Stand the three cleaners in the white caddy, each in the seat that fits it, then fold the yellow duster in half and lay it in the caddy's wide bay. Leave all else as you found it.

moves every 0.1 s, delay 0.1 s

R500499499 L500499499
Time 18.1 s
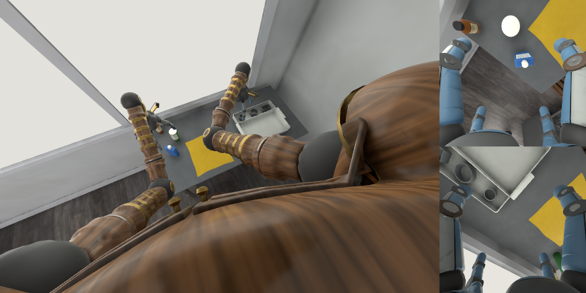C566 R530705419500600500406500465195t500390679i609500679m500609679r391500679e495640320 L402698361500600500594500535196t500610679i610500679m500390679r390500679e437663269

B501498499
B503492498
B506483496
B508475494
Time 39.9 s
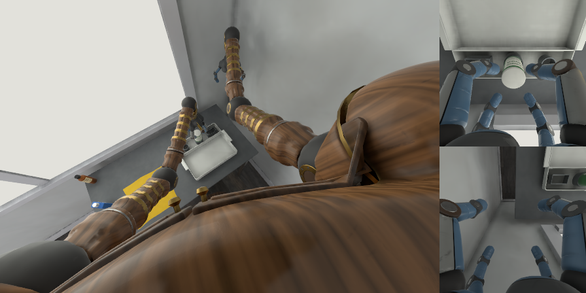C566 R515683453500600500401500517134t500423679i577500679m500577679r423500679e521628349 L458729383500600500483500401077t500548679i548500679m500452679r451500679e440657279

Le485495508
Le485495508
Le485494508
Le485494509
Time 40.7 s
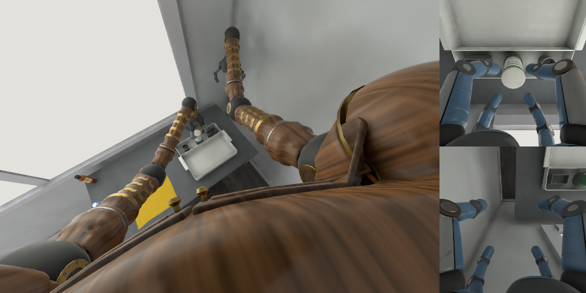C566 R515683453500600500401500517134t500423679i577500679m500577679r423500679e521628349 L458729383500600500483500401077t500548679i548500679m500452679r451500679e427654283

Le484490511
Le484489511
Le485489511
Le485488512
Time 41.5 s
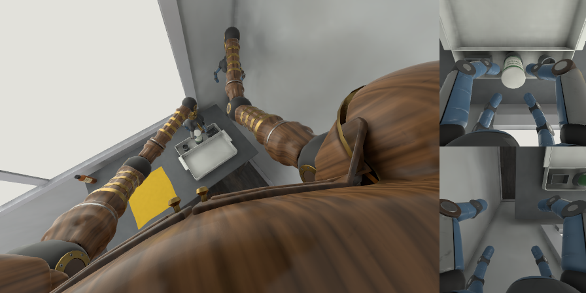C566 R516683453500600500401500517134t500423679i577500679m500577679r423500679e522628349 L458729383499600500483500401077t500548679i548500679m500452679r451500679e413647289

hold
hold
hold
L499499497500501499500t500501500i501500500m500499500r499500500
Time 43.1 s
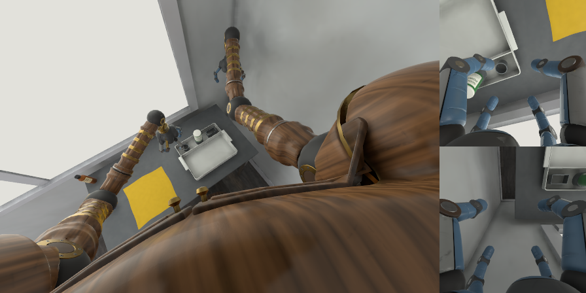C566 R516683453500600500401500517134t500423679i577500679m500577679r423500679e522628350 L421717352500600501445501416103t500561679i561500679m500438679r438500679e383652253

L458490464499510501500e474491468
L459490465499510501500
L459490465498511500500
L459490464498511500500
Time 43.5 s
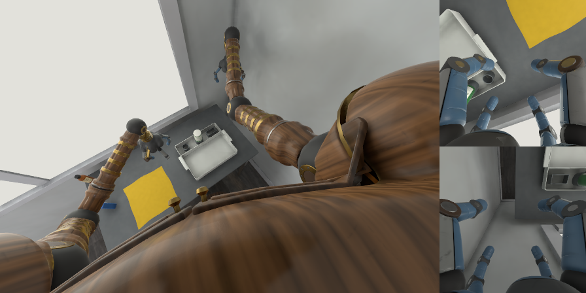C566 R516683453500600500401500517134t500423679i577500679m500577679r423500679e522628350 L404713337500600502433501426103t500561679i561500679m500438679r438500679e372649236

L459490465499511500500
L459490465499511500500
L459489464499510500500
L460489465499510500500
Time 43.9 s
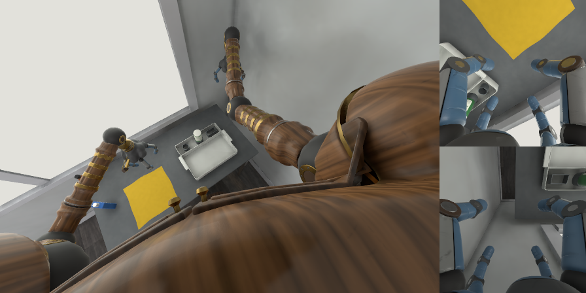C566 R516683454500600500401500517134t500423679i577500679m500577679r423500679e522628350 L386708322501600501421501439103t500561679i561500679m500438679r438500679e362642219

L461490465499511500500
L461489465499511500500
L461489465499510500500
L461489465499510500500
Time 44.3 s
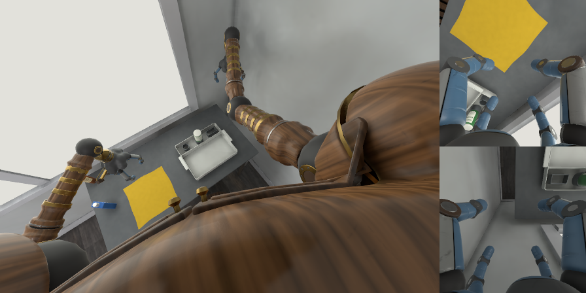C566 R516683454500600500401500517134t500423679i577500679m500577679r423500679e522628350 L368704307501600501412501453103t500561679i561500679m500438679r438500679e355631202

L461489466500511500500
L461489465500511500500
L461489465499510500500
L461489466500510500500
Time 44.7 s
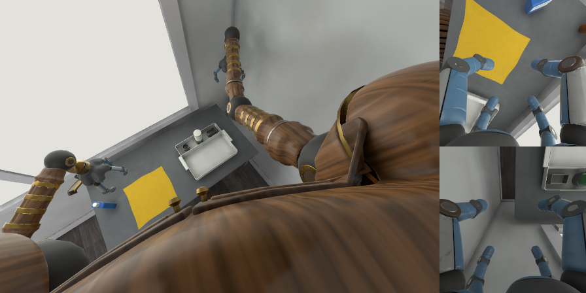C566 R516683454500600500401500517134t500423679i577500679m500577679r423500679e522628350 L350700292501600500405501468103t500561679i561500679m500438679r438500679e351620187

L461489466500510501500
L462489465500510501500
L462489465500511500500
L462489466500511500500
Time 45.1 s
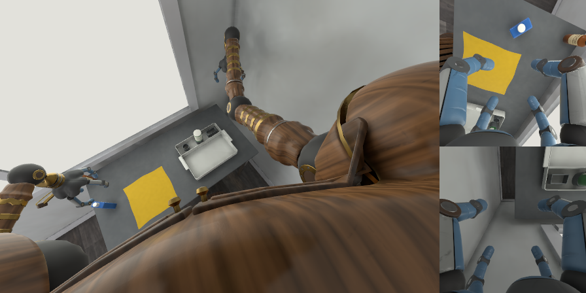C566 R516683454500600500401500517134t500423679i577500679m500577679r423500679e522628351 L332695277501600500401501484103t500561679i561500679m500438679r438500679e351609174

L467490470500510500500
L473491475500510500500
L480493481500510501500e494480496
L487495487500510501500e493480499
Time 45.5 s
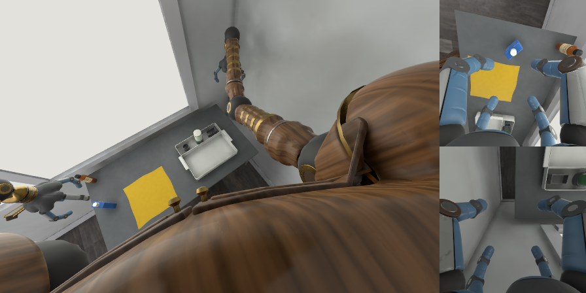C566 R516683454500600500401500517134t500423679i577500679m500577679r423500679e523628351 L317691264501600500400501501103t500561679i561500679m500438679r438500679e351600167

L494497494500506501500e495489502
Le497498503
L502499499
L502498499500500500500
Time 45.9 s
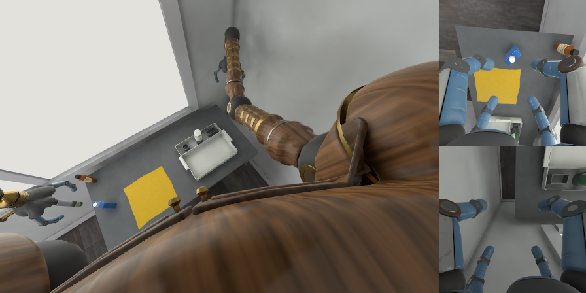C566 R516683454500600500401500517134t500423679i577500679m500577679r423500679e523628351 L313691261501600500401501510103t500561679i561500679m500438679r438500679e350595166

hold
L502500499
R501503499 L502503499
R502509499e500506502 L501508499e498510504
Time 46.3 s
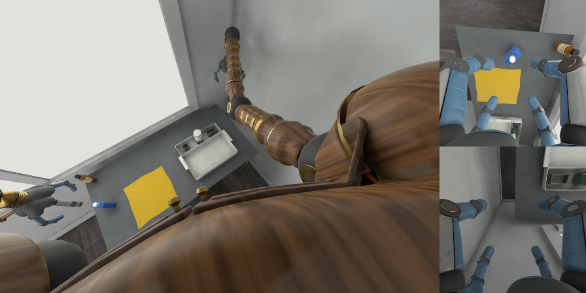C566 R516683454500600500401500517134t500423679i577500679m500577679r423500679e523628351 L313691261501600500401501510103t500561679i561500679m500438679r438500679e350594165

R502515499e500515502 L501515500e498518504
R502521499e500519502 L502520500e498523504
R501524499e500518502 L502524500e498524504
R501524499e500518502 L501524499e499523504
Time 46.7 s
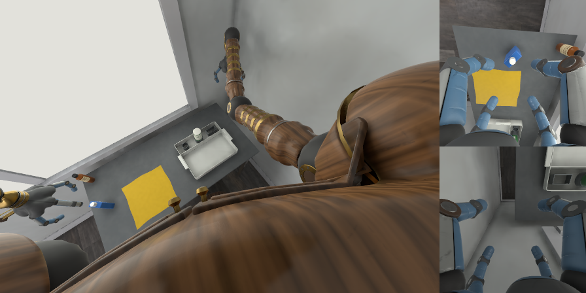C566 R516684454500600500401500517134t500423679i577500679m500577679r423500679e523628351 L313691261501600500401501510103t500561679i561500679m500438679r438500679e350595166

R502521499e500518502 L501520499e498522504
R502519499e500518502 L502518499e498521503
R502519499e500518502 L502518499e498521503
R501519499e500517502 L501518499e498521504
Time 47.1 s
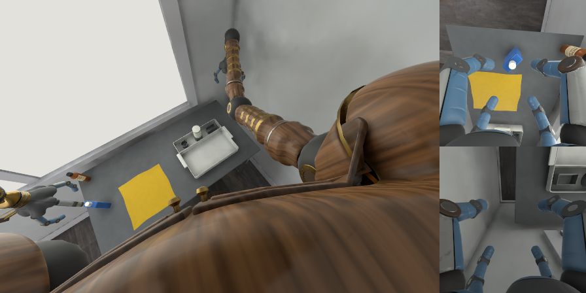C566 R516685454500600500401500517134t500423679i577500679m500577679r423500679e523628351 L313692261501600500401501510103t500561679i561500679m500438679r438500679e350596166

R501519499e500516502 L501518500e498520504
R501518499e499516502 L502518500e498520504
R502517500e499516503 L502517499e498520503
R502518500e500517503 L501518499e498521503
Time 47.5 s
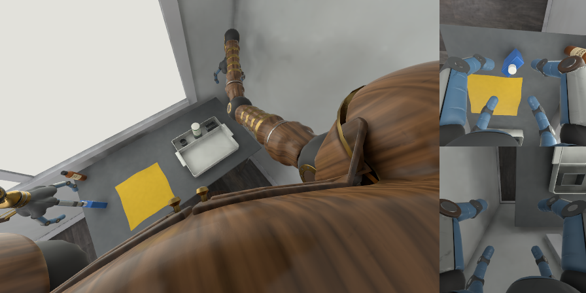C566 R516685454500600500401500517134t500423679i577500679m500577679r423500679e523628351 L313693261501600500401501510103t500561679i561500679m500438679r438500679e350596166

R501520499e500518502 L501519499e498521504
R501519499e500518502 L502518500e498520504
R501514499e499517502 L501513500e497518503
R502507499e499510502 L501507499e498512503
